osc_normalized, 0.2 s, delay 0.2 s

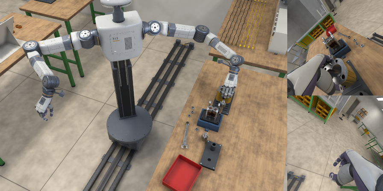R 475 -529 218, 0 0 -100, 65 -76 0, 12, tips 15 28 124, 15 66 125, 6 43 74, -10 40 66, -22 39 60. L 497 609 129, 0 0 -100, -78 63 0, 76, tips 16 -4 125, 21 -94 126, 4 -94 125, -13 -94 121, -28 -93 108. Base. Camera 1525 -187 1372, -67 15 -73, 25 97 -3

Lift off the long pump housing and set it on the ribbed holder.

[0.000, 0.000, 0.000, 0.000, 0.000, 0.000, 0.76, 0.000, 0.000, 0.000, 0.000, 0.000, 0.000, 0.000, 0.000, 0.000, 0.000, 0.000, 0.000, 0.000, 0.000, 0.000, -0.006, 0.005, -0.093, 0.000, 0.000, 0.000, -0.26, 0.000, 0.000, 0.000, 0.000, 0.000, 0.000, 0.000, 0.000, 0.000, 0.000, 0.000, 0.000, 0.000, 0.000, 0.000, 0.000, 0.000, 0.000]
